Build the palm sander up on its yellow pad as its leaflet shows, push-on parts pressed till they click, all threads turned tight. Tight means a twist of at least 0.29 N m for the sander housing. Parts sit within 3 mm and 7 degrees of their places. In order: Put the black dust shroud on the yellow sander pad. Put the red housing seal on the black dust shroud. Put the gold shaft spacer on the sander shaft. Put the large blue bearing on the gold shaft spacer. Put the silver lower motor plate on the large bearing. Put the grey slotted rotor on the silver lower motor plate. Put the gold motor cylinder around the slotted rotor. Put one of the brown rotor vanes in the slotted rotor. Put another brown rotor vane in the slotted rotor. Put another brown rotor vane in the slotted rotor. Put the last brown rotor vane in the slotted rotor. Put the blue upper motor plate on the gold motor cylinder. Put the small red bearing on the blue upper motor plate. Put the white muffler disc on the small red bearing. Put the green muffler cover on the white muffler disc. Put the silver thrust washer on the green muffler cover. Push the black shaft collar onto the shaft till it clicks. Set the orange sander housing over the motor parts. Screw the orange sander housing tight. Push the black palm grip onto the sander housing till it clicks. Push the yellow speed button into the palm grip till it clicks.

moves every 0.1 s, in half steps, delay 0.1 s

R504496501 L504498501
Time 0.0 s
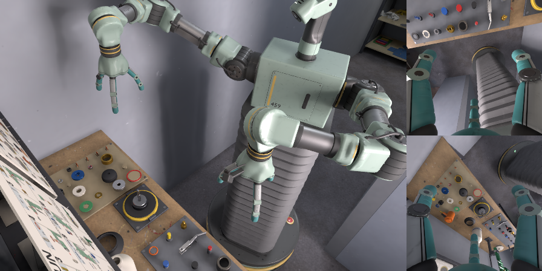C545 R439653448500600500590500457142t500418647i571541647m429541647e464606513 L542669365500600500410500543142t500582647i571459647m429459647e611620358

B499498504
B497492514
R503498504 B494483528
B491475541
B489468553
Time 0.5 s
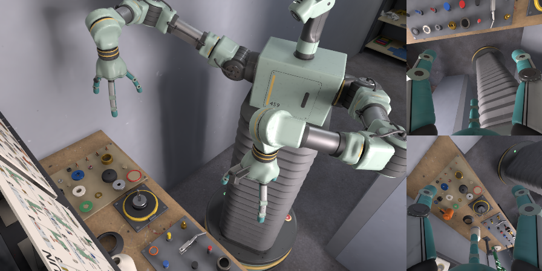C545 R438653440500600500593500464142t500418647i571541647m429541647e457606508 L546669366500600500407500536142t500582647i571459647m429459647e615620365

B487462562
B486458569
B486456573
R504496499 B486456574
B486457573
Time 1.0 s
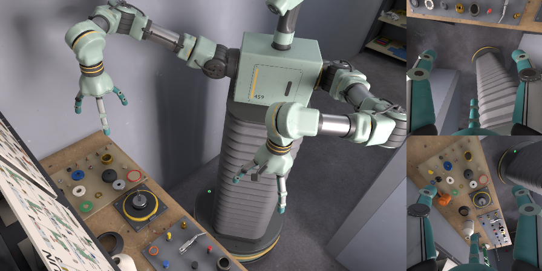C545 R433653416500600500599500489142t500418647i571541647m429541647e435606486 L557668372500600500401500511142t500582647i571459647m429459647e625620388

B487459568
B488463561
B489469551
B491476539
B494484526
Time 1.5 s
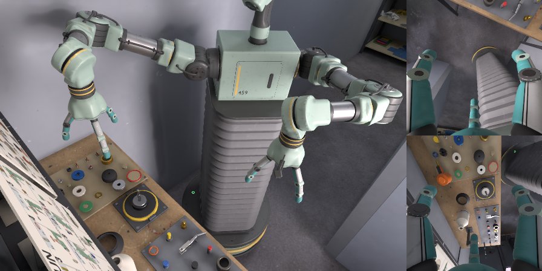C545 R434654395500600500600500510142t500418647i571541647m429541647e421606464 L564669378500600500401500490142t500582647i571459647m429459647e628620408

B497493513
hold
hold
hold
hold
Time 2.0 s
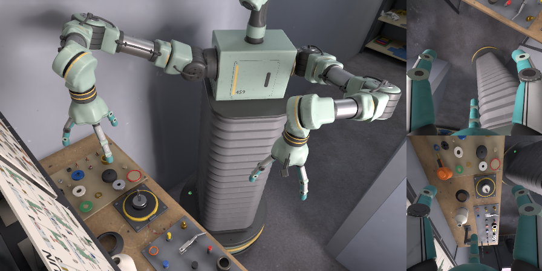C545 R436653393500600500599500512142t500418647i571541647m429541647e420606461 L567669379500600500401500487142t500582647i571459647m429459647e628620411

hold
hold
hold
hold
R505496503 L505498503
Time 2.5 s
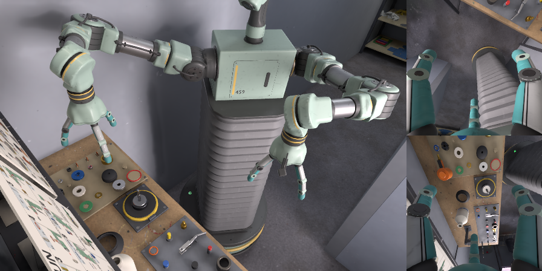C545 R435653393500600500599500512142t500418647i571541647m429541647e420606461 L566669379500600500401500487142t500582647i571459647m429459647e628620411

R503504504e501508494 L503506504e494510499
R501520504e501522494 L501520504e494524499
R501536504e501538494 L499536504e494540499
R501542504e503542495 L500542502e494546499
R501534504e503536495 L502534502e494538499
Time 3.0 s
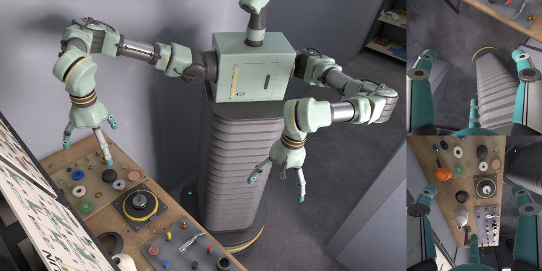C545 R435659393500600500599500512142t500418647i571541647m429541647e420611461 L565674379500600500401500487142t500582647i571459647m429459647e628625410

R503516504
R503502504
hold
hold
hold
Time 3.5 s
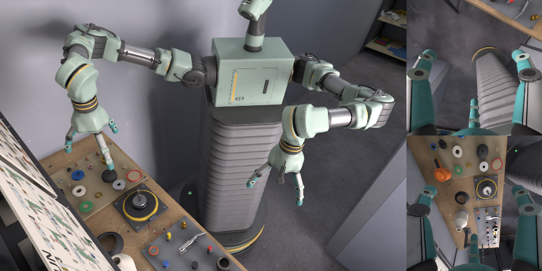C545 R435661393500600500599500512142t500418647i571541647m429541647e420613462 L566676379500600500401500487142t500582647i571459647m429459647e628628411

hold
hold
R505494503497502496500
R509490502495502493500
R515482501490504488500
R518476501484504483500
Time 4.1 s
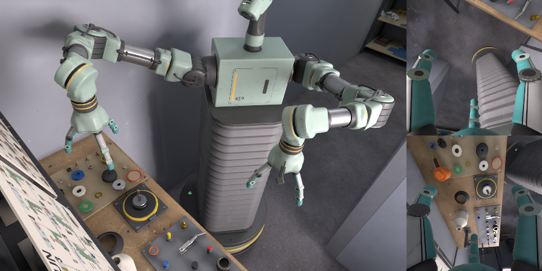C545 R435660393503600499599498511142t500418647i571541647m429541647e420615462 L566676379500600500401500487142t500582647i571459647m429459647e628628411

R522470500481504475500
R527462501476504470500
R531454500473506464500
R535444501470506459500
R540434505467504453500
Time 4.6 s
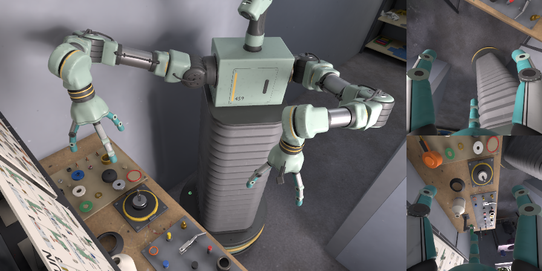C545 R441654392521596483598480510142t500418647i571541647m429541647e415624467 L566676379500600500401500487142t500582647i571459647m429459647e628628411

R542422508464502448500
R543412514462500442500
R543402522460498438500
R541392531459494433500
R537384544456488431500
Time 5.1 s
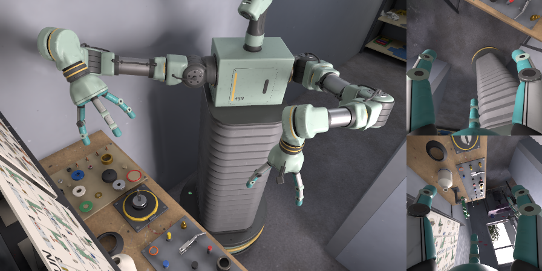C545 R450636393555574460583448518142t500418647i571541647m429541647e411642468 L566676379500600500401500487142t500582647i571459647m429459647e628628411

R533378555456484429500e505600462
R528374570454478427500e514602446
R522374583454472427500e525600428
R515380597454464427500e535592416
R505388611452456430500e546584402
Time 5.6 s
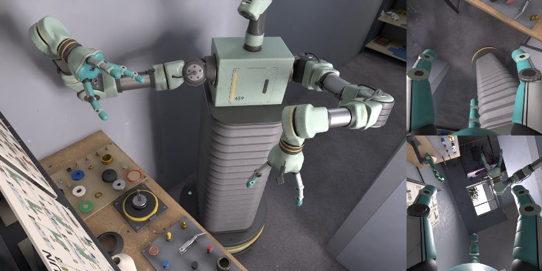C545 R456610405586523454546425547142t500418647i571541647m429541647e414662458 L566676379500600500401500487142t500582647i571459647m429459647e628628411

R495400625450450432500e556570389
R485414635451444436500e568552377
R476434641452438440500e579538371
R466456643451430446500e592516362
R458480640451422454500e602494360
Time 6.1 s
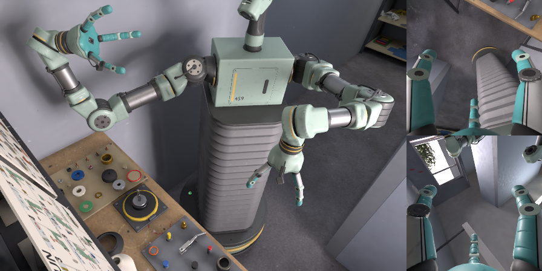C545 R454591431595470490489437577142t500418647i571541647m429541647e428672434 L566676379500600500401500487142t500582647i571459647m429459647e628628411

R450504632450416463500e612476362
R445528618448412473500e619458369
R444550598446412484500e627442378
R443566576444414492500e628428392
R447576551443418501500e631414406
